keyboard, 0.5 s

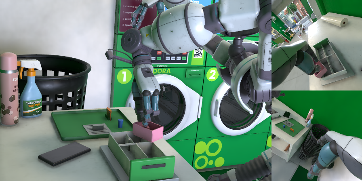R 83 218 1807, 1 100 0, -92 1 -40, 119, tips 21 -14 152, 30 130 154, 6 130 155. L 55 426 1132, 2 100 -4, -44 4 90, 4, tips 21 -40 153, 24 -76 155, 9 -54 93. Camera 550, 2 28 96, 100 -7 0

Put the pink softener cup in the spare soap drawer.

L> d8 r9 w1 q8
